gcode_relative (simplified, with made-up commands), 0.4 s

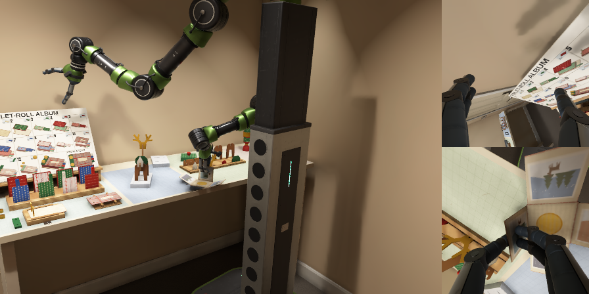R 302 20 60, 20 -26 -95, -41 85 -32, 0, tips 0 -9 145, 12 8 145, -12 8 144. L 709 565 450, 74 40 -54, -47 -26 -84, 126, tips 0 75 145, 12 -74 147, -12 -74 147. Base. Camera -943 1130 641, 69 -67 -27, -69 -73 4

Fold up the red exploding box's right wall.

T1 G91 G1 X-11.9 Y24.1 Z-8.4 A-0.8 B-0.5 C0.0 S0.0
T1 M100 (thumb) 0.0 1.2 -0.6
T1 M100 (index) 0.0 1.2 0.4
T1 M100 (middle) 0.0 1.7 0.5
